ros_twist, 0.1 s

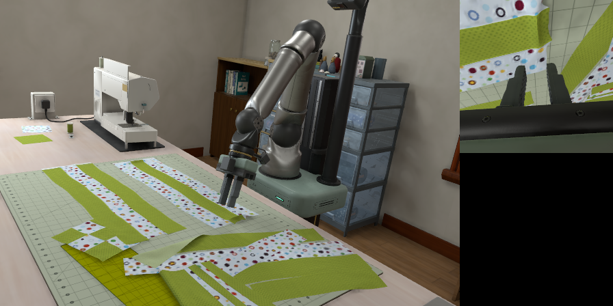R 476 246 57, 37 18 -91, -8 98 17, 25. Camera 1086 1019 497, -59 -75 -29, -80 59 10

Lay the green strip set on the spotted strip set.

twist: {linear: {x: 0.205, y: -0.010, z: 0.046}, angular: {x: -0.20, y: -0.12, z: 0.00}}
gripper: {position: 0.025}
